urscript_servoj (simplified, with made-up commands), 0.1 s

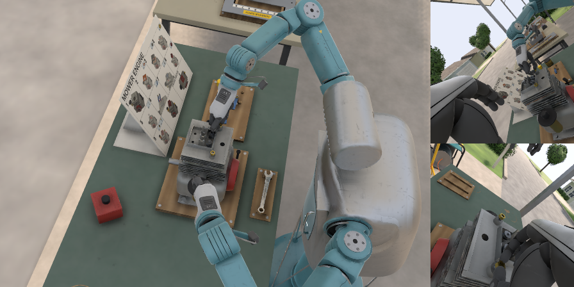R joints 146 51 -119 116 122 -46 -12, 478 -134 1006, 2 3 -100, 42 91 4, 2, tips 17 34 106, 18 58 108, 7 45 63. L joints 106 65 -53 105 123 -73 -20, 479 211 1127, 13 -32 -94, -35 87 -34, 82, tips 15 2 125, 21 -96 126, 4 -96 125. Torso joints 186. Base. Camera 459 779 2169, 1 -59 -81, -99 -14 9
right: servoj([2.5469, 0.8930, -2.0760, 2.0174, 2.1379, -0.8035, -0.2117])
right: rq_move(249)
right: set_thumb([0.017, 0.034, 0.106])
right: set_index([0.018, 0.058, 0.108])
right: set_middle([0.007, 0.045, 0.063])
left: servoj([1.8456, 1.1322, -0.9298, 1.8315, 2.1476, -1.2731, -0.3453])
left: rq_move(36)
left: set_thumb([0.015, 0.002, 0.125])
left: set_index([0.021, -0.096, 0.126])
left: set_middle([0.004, -0.096, 0.125])
set_torso([0.186])
set_base([0.000, 0.000, 0.0000])

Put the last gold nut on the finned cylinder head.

right: servoj([2.6713, 0.8746, -2.1852, 2.1237, 1.9039, -0.7270, 0.2415])
right: rq_move(255)
right: set_thumb([0.017, 0.037, 0.104])
right: set_index([0.020, 0.053, 0.106])
left: servoj([1.8474, 1.1295, -0.9304, 1.8303, 2.1456, -1.2740, -0.3438])
set_base([0.000, 0.000, -0.0001])
